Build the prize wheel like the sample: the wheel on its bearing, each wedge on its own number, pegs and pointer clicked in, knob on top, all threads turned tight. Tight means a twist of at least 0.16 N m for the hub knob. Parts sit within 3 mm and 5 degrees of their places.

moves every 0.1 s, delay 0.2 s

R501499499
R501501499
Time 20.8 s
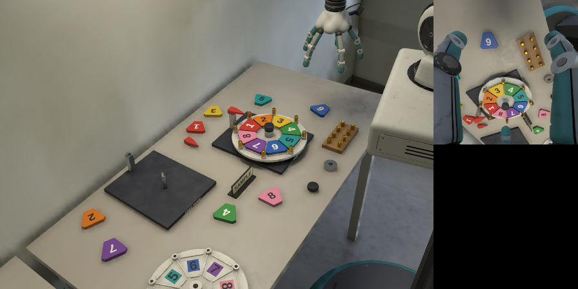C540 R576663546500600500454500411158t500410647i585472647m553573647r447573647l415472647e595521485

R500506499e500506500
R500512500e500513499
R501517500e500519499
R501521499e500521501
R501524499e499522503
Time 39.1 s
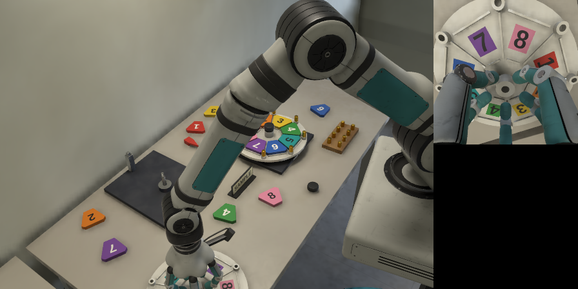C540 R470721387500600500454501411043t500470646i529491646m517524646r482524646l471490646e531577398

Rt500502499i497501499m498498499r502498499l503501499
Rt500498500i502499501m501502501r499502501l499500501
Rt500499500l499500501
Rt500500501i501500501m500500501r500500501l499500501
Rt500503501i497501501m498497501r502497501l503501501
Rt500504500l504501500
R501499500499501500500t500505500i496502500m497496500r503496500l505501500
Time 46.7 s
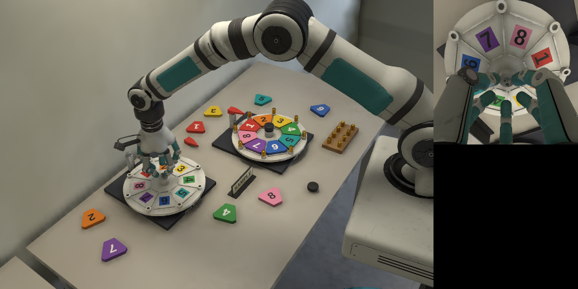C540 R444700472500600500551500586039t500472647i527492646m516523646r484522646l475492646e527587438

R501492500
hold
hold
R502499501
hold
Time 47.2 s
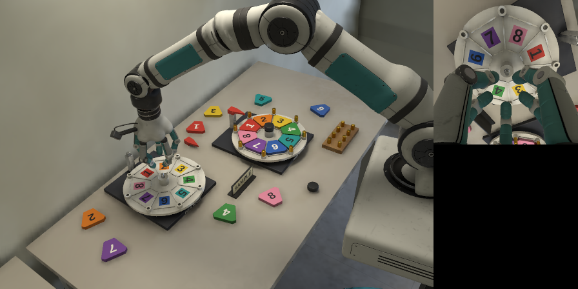C540 R444695472500600500551500586041t500471646i528491646m516523646r484523646l473491646e528585438

hold
R505493505500499500500t500496500i504498500m503503500r497503500l496498500
R510488512500496500500t500493500i507497500m505506500r495506500l493497500
R518487525500482500500t500490500i510497500m507508500r494508500l490497500
R524490535500467500500t500489500i511497500m507509500r493509500l489497500
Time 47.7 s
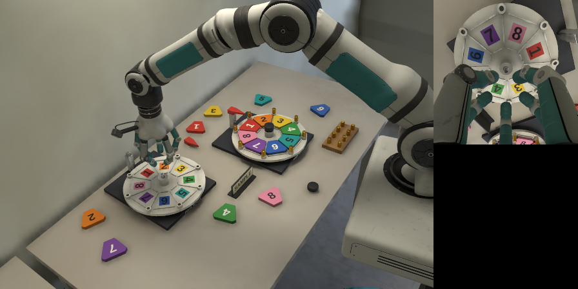C540 R446692475500600500548500588048t500468646i530490646m519526646r481526646l470490646e530583439

R524493534500459500500t500492500m505507500r495507500l491497500
R521497528500456500500t500495500i505498500
R518498524500455500500
R518499524500454500500r499501500
R518499525500454500500
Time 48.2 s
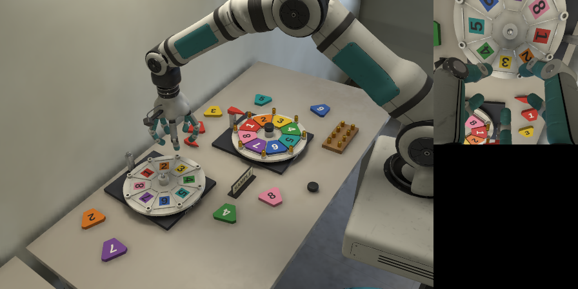C540 R458689491500600500475500597071t500456647i541487646m525535646r475535646l458486646e536580445

R519499526500455500500
R520500527500455500500
R520500526500455500500
R519500525500455500500
R517500524501455500500
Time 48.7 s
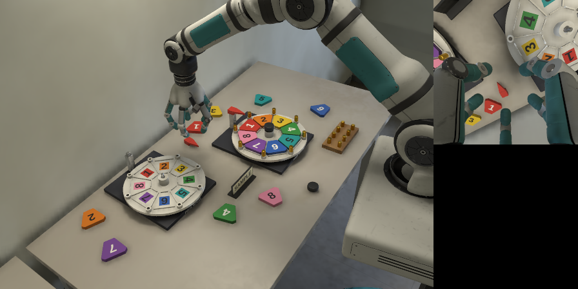C540 R468690505500600499410500544071t500456647i541486646m526535646r474535646l458486646e541579451

R517500523501455500500
R517500523500455500500
R518500524500455500500
R519500525500455500500
R518500525500455500500
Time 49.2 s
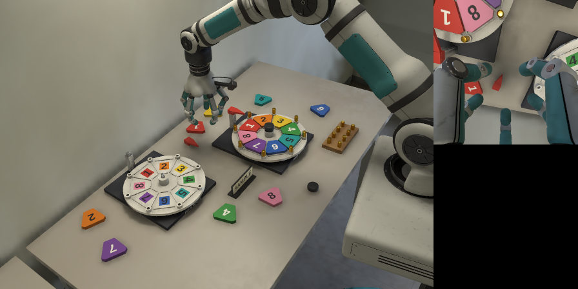C540 R478690518500600500408500460071t500456647i541486646m526535646r474535646l458486646e545580457

R518501525500455500500
R522503530501455500500
R525505534501457501500
R521507528500471501500
R514508519500487500500
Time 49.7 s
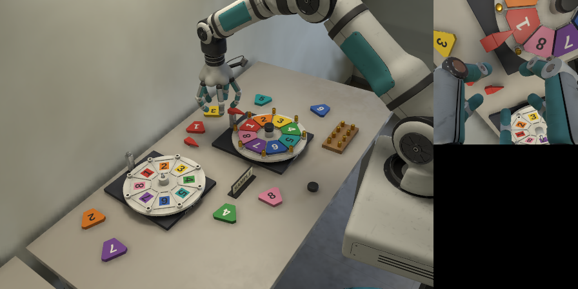C540 R490692534500600500470500405071t500456647i541486646m526535646r474535646l458486646e549584465

R507505509
R503501502
R501499499501500500500
hold
hold
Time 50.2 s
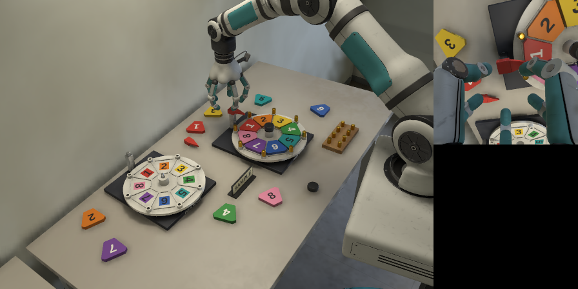C540 R494695539500600500481500402071t500456647i541486646m526535646r474535646l458486646e550586468

hold
hold
R500499498
hold
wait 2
B503500500
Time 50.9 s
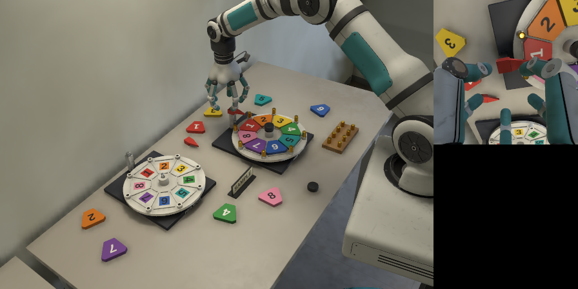C540 R493694539500600500481500402071t500456647i541486646m526535646r474535646l458486646e550586467

B510501500
R500499500 B520503500
B530505500
B538506500
B541506500
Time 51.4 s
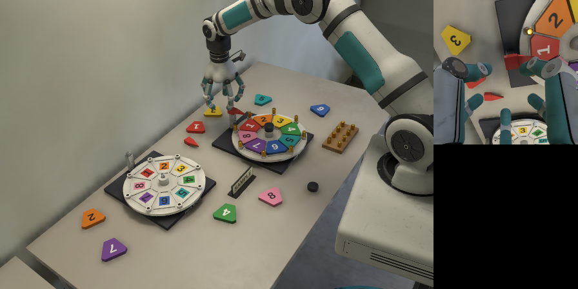C540 R486694541500600500481500402071t500456647i541486646m526535646r474535646l458486646e542586470

B541506500
B537505500
B530504499
B521503499
B510502500
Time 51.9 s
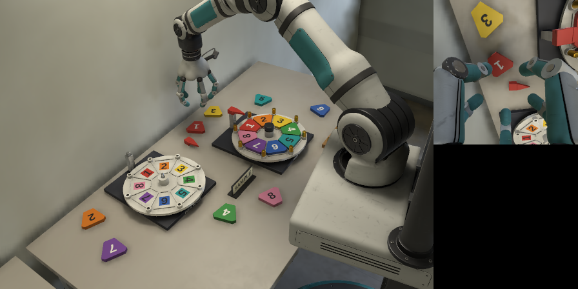C540 R466695549500600500481500402071t500456647i541486646m526535646r474535646l458486646e523586477

hold
hold
hold
hold
hold
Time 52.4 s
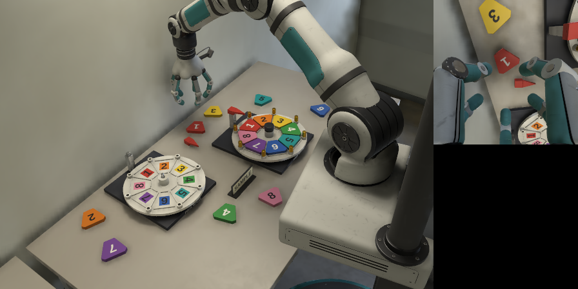C540 R464694549500600500481500402071t500456647i541486646m526535646r474535646l458486646e520585478

hold
hold
R501506499
R500517499
R500532498
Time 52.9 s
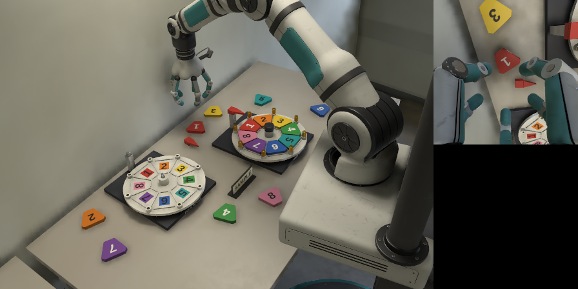C540 R464695549500600500481500402071t500456647i541486646m526535646r474535646l458486646e520586478

R500542498
R501537498
R501524499
R501510499
R501502499
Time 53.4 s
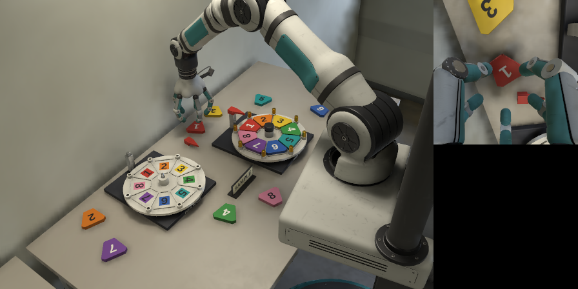C540 R463714549500600500481500402071t500456647i541486646m526535646r474535646l458486646e516595482

hold
hold
R502504501
R503510502
R503518501
R503523501
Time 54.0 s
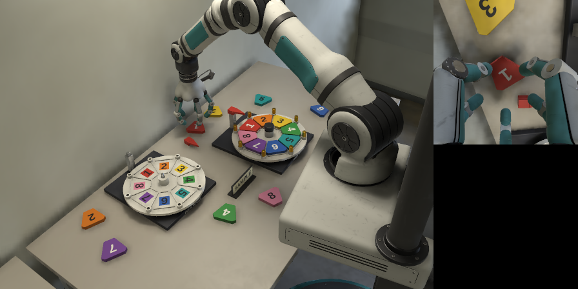C540 R464716549500600500481500402071t500456647i541486646m526535646r474535646l458486646e516597483

R502520500
R501513500
R501506499
hold
hold
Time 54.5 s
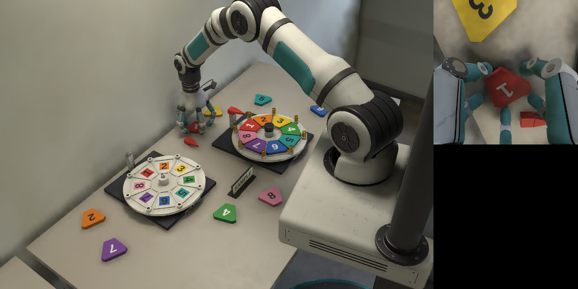C540 R464726550500600500481500402071t500456647i541486646m526535646r474535646l458486646e515602485

hold
Rt500503500i497501500m498498500r502497500l502501500
R500499500500501500500t500505500i496502500m497496500r503496500l504501500
Rt500505500
Rt500505500i496501500m497496500r503496500l504501500
Rt500499500i496501500m497496500r503496500l504501500
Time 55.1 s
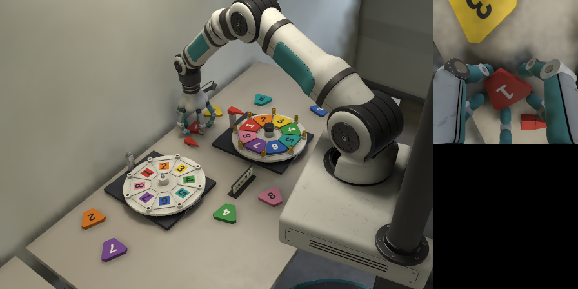C540 R464726550500600500480500402064t500460647i538488646m523532646r476532647l461487646e515602485

Rt500499500i496501500m501500500r500501500l504501500
Ri496501501m501501500r500501500l504502501
Ri496501501l504502501
Ri495501500l504502500
Ri494502500l505502500
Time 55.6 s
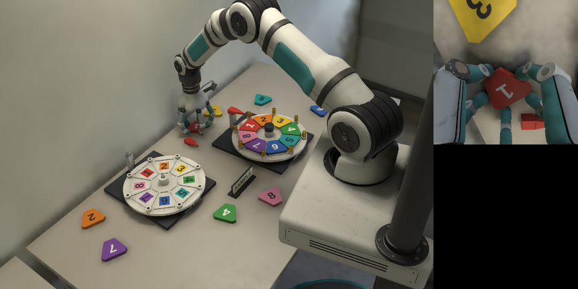C540 R464726550500600500480500402065t500459647i533489647m524532647r477532647l466489647e515602485

Ri499501500l506502500
R501498499t500505499i494502498m496495499r503494499l506502498
R501495499t500509497i488504495m493490496r507489496l511503495
R501491499t500512496i483505492m490486494r510485494l516505492
R500481497
R499472491500502501500r508487495
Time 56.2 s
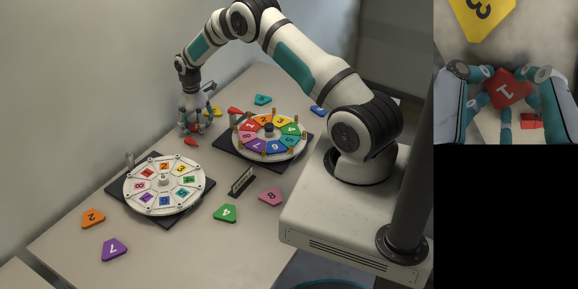C540 R464725550500600500480500402060t500461646i531490647m522531646r478531646l469490647e515601485

R497466476500513501500m496488496r505487495
R494466461500527500500m499489497r501489497
R492476453500536499500t500506498i488503495m498496499r505487495l512503495
R492487453500541499500m498499500
R491493454499543500500r507486494
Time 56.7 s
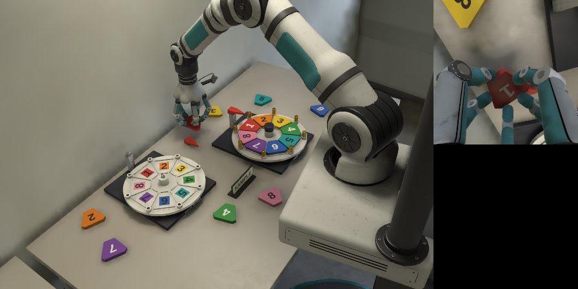C540 R462710537499600501454500411047t500466645i527492645m516519642r482531646l472492645e517585474

R488495455499543501500
R485495456499543500500r505487495l512503495
R481495458499543500500
R477495461500542500500
R474496464499542500500
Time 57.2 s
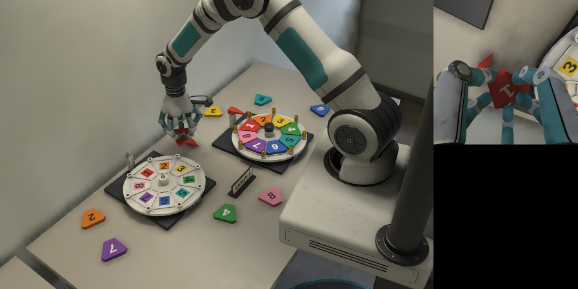C540 R454706512500600500404500473046t500466645i527492645m514519642r482531646l472492645e513577462

R471495467499542501500
R468497466500540501500
R464499464500536500500
R470503471499526500500
R481506482499513501500
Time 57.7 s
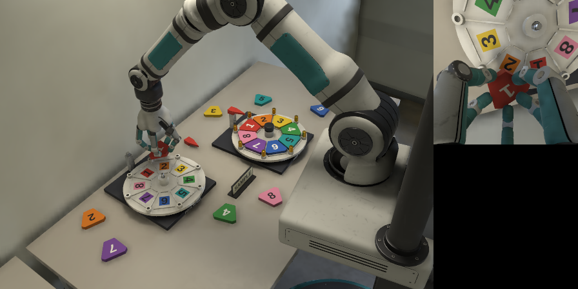C540 R436705493500600501413499548046t500466645i527492645m514519642r482531646l472492645e505579452

R492505492
R498501498500501501500
hold
hold
hold
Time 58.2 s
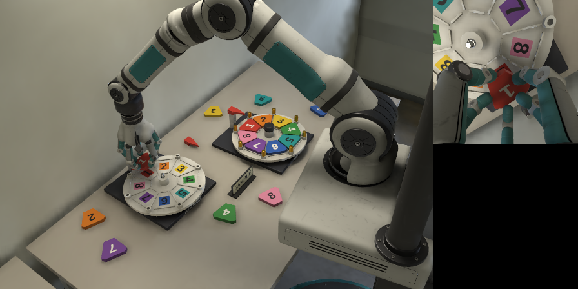C540 R428707486500600501423499564046t500466645i527492645m514519642r482531646l472492645e502582451

hold
hold
R502499501
hold
R502499501
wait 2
R503501499499498505500
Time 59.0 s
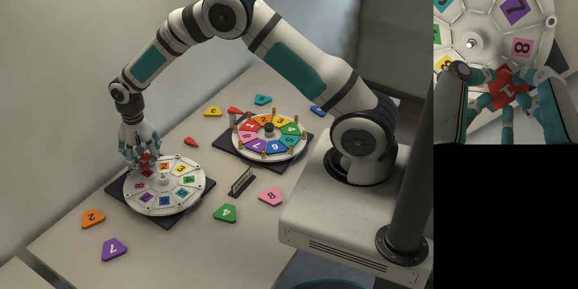C540 R429707486499600500423499564046t500466645i527492645m514519642r482531646l472492645e502582451

R504502499498497511500
R505502500498496513500
R505502500499496513500
R505503499499496513500
R505503499498497513500
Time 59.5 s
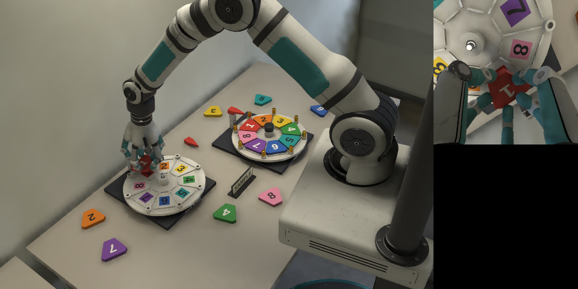C540 R429709486482598498421486559046t500466645i527492645m514519642r482531646l472492645e507577452

R504501501499498508500
hold
hold
hold
R500503500500502500500
R500508499500503500500
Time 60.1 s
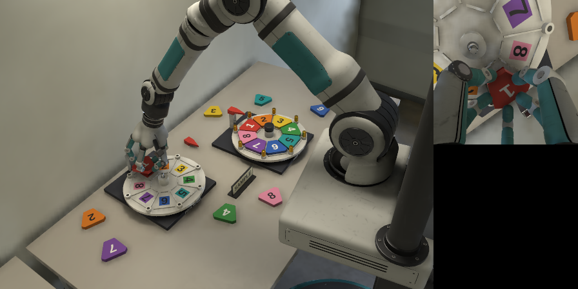C540 R430710485470595497421477557046t500466645i527492645m514519642r482531646l472492645e509575453

R501509499
R502506500500501501500
R503503499
R504501498
R504500498500500499500
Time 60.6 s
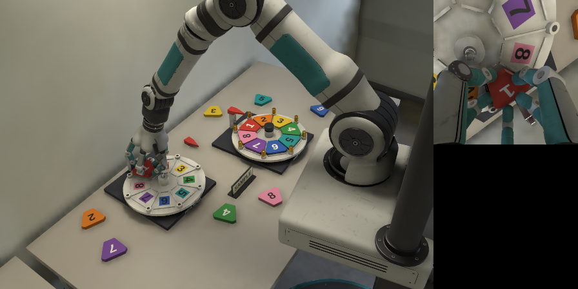C540 R430713485470595498423477559046t500466645i527492645m514519642r482531646l472492645e508577453

R503500498499500498500
R502500499498500498500
R501500500498500498500t500505498
R501500501
hold
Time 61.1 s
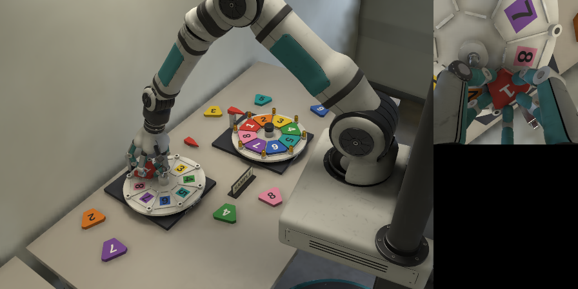C540 R431714484472596496422480560046t500466645i527492645m514519642r482531646l472492645e507578453

hold
R500499501502497503500
R499499502503494505500
R500499502503496505500
R500501501
